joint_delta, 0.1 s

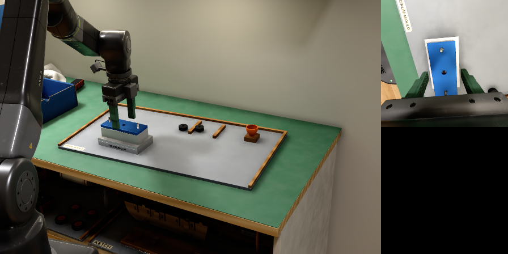R joints -9 50 71 0 59 -69, 647 30 88, 0 0 -100, 98 -20 0, 67. Torso joints 467. Camera -561 -582 720, 85 29 -44, 30 -95 -4

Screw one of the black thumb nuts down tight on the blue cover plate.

R520497458500545480475
